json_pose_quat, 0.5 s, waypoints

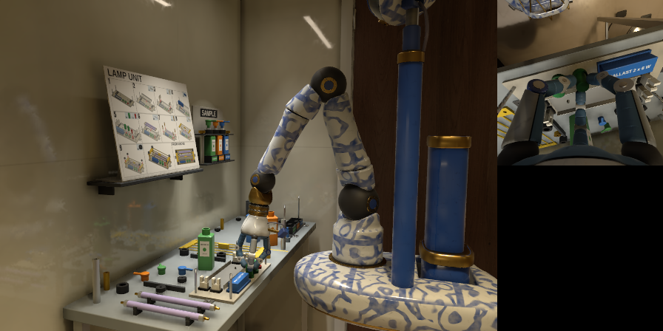R 353 91 42, 10 12 -99, 67 73 16, 20, tips 0 -15 145, 18 10 145, -16 10 145. Base. Camera -36 1140 430, 35 -93 -8, -94 -35 0
{"arm": {"position": [0.353, 0.091, 0.042], "rotation": [0.027, 0.360, 0.930, 0.075], "gripper": 0.020, "thumb": [0.000, -0.015, 0.145], "index": [0.018, 0.010, 0.145], "middle": [-0.016, 0.010, 0.145]}, "base": [0.000, 0.000, 0.000]}

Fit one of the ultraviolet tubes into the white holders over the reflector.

{"arm": {"position": [0.374, 0.150, 0.083], "rotation": [0.009, 0.500, 0.863, 0.068], "gripper": 0.028, "thumb": [0.000, -0.021, 0.146], "index": [0.019, 0.011, 0.145], "middle": [-0.019, 0.011, 0.146]}}
